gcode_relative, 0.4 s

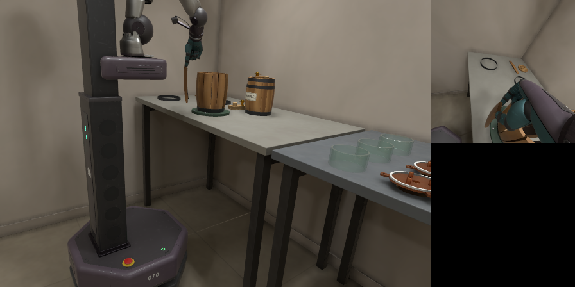R 333 82 1040, -16 17 -97, 63 78 3, 7, tips 15 31 124, 15 62 125, 6 45 63, -11 43 56, -22 42 51. Base. Camera -386 -1122 1073, 58 76 -29, 80 -59 6

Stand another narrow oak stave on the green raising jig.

G91 G1 X45.1 Y4.8 Z-6.3 A1.5 B1.1 C-0.6 S0.0
